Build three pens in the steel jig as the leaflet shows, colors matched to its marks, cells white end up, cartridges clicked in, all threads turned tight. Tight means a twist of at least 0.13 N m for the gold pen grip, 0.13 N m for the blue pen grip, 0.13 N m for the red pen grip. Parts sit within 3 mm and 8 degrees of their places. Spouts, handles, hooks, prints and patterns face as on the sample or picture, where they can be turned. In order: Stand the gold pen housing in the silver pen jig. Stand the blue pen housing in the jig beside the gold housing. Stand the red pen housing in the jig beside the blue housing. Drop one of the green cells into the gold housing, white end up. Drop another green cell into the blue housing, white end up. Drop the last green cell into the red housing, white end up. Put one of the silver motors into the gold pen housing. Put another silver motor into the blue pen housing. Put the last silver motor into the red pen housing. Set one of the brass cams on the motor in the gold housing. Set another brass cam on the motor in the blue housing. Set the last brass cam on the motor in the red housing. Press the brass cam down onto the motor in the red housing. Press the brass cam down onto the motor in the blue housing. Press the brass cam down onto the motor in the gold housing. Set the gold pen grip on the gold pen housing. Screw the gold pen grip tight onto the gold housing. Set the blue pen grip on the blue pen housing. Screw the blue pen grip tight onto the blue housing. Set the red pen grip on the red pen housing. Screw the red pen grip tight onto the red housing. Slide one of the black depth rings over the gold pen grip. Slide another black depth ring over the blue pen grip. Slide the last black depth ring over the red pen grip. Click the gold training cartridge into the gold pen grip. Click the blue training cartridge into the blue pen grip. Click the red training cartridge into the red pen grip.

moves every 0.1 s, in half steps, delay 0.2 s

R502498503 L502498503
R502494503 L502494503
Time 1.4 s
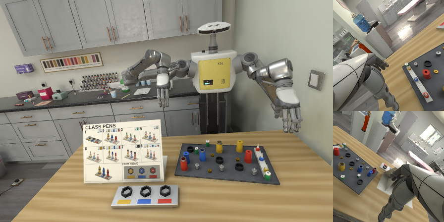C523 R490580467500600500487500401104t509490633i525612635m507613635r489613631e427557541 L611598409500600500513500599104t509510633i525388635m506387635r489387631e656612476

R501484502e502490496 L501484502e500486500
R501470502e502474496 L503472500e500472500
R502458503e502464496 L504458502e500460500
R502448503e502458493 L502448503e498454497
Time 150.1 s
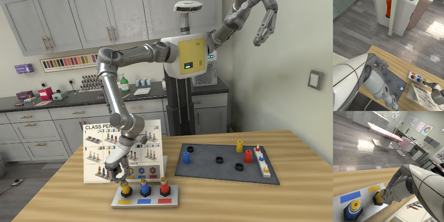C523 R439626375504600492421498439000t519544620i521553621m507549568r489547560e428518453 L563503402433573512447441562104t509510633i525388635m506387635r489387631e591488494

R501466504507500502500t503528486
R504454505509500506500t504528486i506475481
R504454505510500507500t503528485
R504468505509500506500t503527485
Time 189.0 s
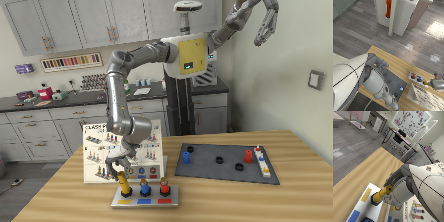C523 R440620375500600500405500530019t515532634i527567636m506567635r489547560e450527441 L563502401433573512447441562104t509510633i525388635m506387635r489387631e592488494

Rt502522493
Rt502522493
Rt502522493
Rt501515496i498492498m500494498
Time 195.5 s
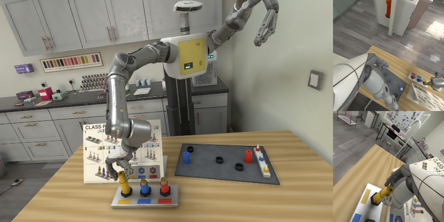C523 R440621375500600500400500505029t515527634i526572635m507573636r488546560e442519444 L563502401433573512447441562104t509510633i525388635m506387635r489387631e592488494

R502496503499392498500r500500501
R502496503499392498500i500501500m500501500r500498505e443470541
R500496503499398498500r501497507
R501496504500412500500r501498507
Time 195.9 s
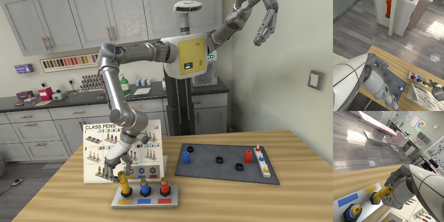C523 R440621375500600500433500426028t515528634i526572635m507573636r488546562e429510452 L563502401433573512447441561104t509510633i525388635m506387635r489387631e591488494

R501496504500424500500r500499506
R500496503499436498500r500500504e487500510
R497496500498462497500
R499494498r500500501
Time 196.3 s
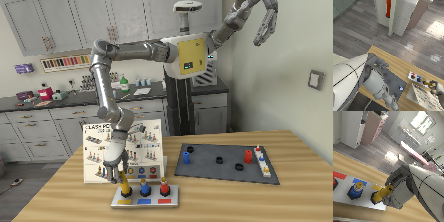C523 R441621376499600501479501402029t515528634i526573635m507574636r489543569e422508458 L563502402433573512447441562104t509510633i525388635m506387635r489387631e591488494

R501496504499498498500
hold
hold
R502498506500496500500m500497499
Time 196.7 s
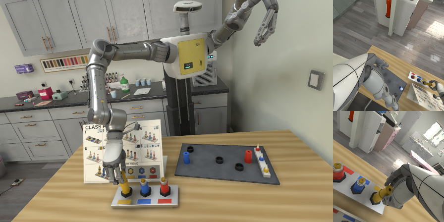C523 R440620375500600500491500400029t515528634i526573635m507574636r489543571e421508458 L563502401433573512447441562104t509510633i525388635m506387635r489387631e592488494

R502498503500490500500t501504500i500496500m500494499
hold
Ri500496500m500496500
Rt500498500i500496500m500501500
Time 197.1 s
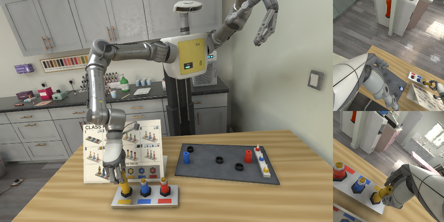C523 R440620375500600500495500400025t515530634i526571635m507570635r489543571e421509459 L563502401433573512447441562104t509510633i525388635m506387635r489387631e591488494

Ri500496500
Rt500504500i499500500m500498500
Rt501514497i499498499m499494498r500501498
R503498508500506500500t501515497i499497499m499493498r500500497
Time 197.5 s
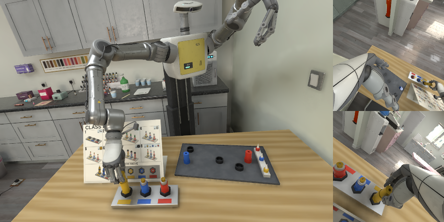C523 R440620375500600500495500400025t515528634i526567635m507570635r489543571e421509459 L563502401433573512447441562104t509510633i525388635m506387635r489387631e591488494

R503498508500518500500t501511497m500495498r500500497
R503498508501542502500t501511497i499494498m500494498r500500497e521502481
R502498503501564502500t501513496i499493497m500493497r500500497e524510479
R501498502498578501500t501516495i499492497m499492497r500500497
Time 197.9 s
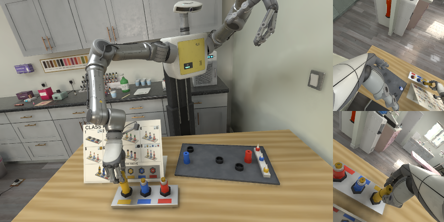C523 R440620375501600500486500401021t515531634i526569635m507568635r489543568e423508458 L563502402433573512447441562104t509510633i525388635m506387635r489387631e592488494

R502496503498590501500t501519494i499491497m499491496r500501497
R502496503500600503500t501520494r500501497
R502498503501606502500t501520494r500501497
R502498503501606502500t501519494e577540452
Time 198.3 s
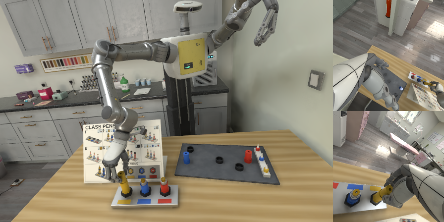C523 R440620375501600500433500426020t516532634i526568635m506567635r489544564e430511452 L563502401433573512447441562104t509510633i525388635m506387635r489387631e591488494

R502498506501606502500t501519494r500501498
R501498504501606502500t501519494m500491497
R501498504501606502500t501519494r500502499
R502498506500594500500t501519494
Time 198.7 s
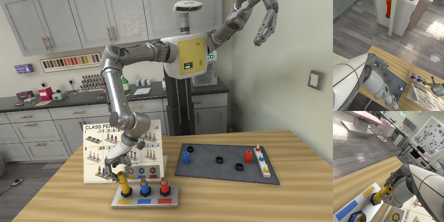C523 R440620375500600500400500502020t516532634i526568635m506567635r489545561e443520443 L563502401433573512447441562104t509510633i525388635m506387635r489387631e592488494

R505498506500556500500t500519494
Rt500519494
Rt500519494
R500498507500500500500t500519494
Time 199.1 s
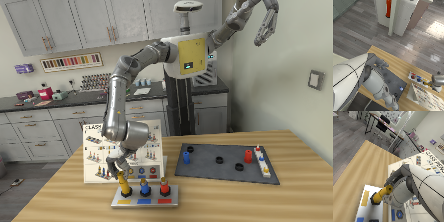C523 R440621375500600500411500545020t516532634i526568635m506567635r489547560e452529440 L563502401433573512447441562104t509510633i525388635m506387635r489387631e592488494

R501498504t500519494
Rt500519494
Rt500513497i499494499m500494498
R501496504500504500500t500503500i500499500m500499500
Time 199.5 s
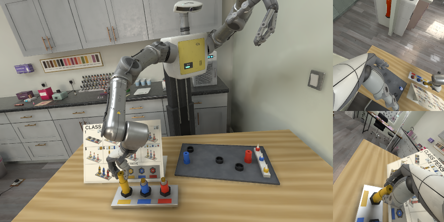C523 R440621375500600500411500545020t516532634i526568635m506567635r489547560e452529440 L563502402433573512447441562104t509510633i525388635m506387635r489387631e592488494

R499496506500506500500t500499500i500501500m500501500
hold
R501498504i500501500m500501500
Rt500500499i500501500m500501500
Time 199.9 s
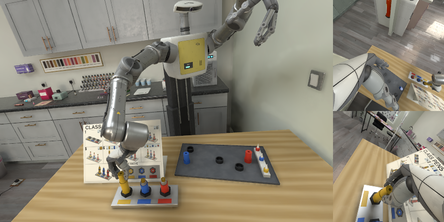C523 R440620375500600500412500547023t515530634i526569635m506569635r489547560e453530440 L563502401433573512447441562104t509510633i525388635m506387635r489387631e592488494

R501496504500488500500t500499500i500502500m500502500
R501496504500454500500t500499500
R501496504498422501500t500499500
R501494504498408501500
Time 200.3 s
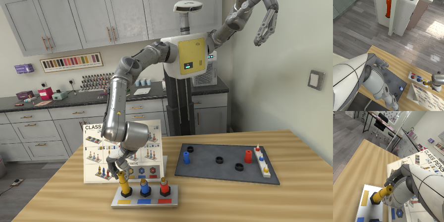C523 R440621375500600501406500534026t515529634i526571635m506570635r489547560e450527441 L563502401433573512447441561104t509510633i525388635m506387635r489387631e592488494

R501494504500406500500
R501496504500406500500
R502496503499406498500
R501496504500406497500m500501500r500499501
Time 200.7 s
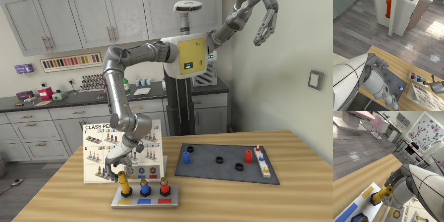C523 R440621375499600500405499467027t515528634i526571635m506571635r489547560e438515446 L563502402433573512447441562104t509510633i525388635m506387635r489387631e592488494

R501496504500406500500i500501500m500502500r500498505e453478533
R501498504500408500500r500499506
R501496504499414498500i500501500r500499506
R498496504499430498500i500501500m500501500r500499505
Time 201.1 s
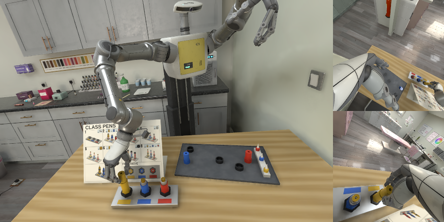C523 R441621375499600501448500415028t515528634i526572635m506572635r489545565e427509454 L563502402433573512447441562104t509510633i525388635m506387635r489387631e592488494

R498496504499448498500r500498504
R500498503499458498500r500499503
R501498502499460498500
R497496500499472498500r500500501
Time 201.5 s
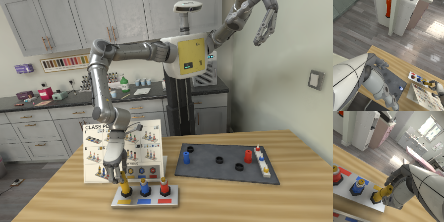C523 R441621376499600501488501401029t515528634i526573635m506573635r489544570e421509458 L563502402433573512447441562104t509510633i525388635m506387635r489387631e592488494

hold
hold
hold
hold
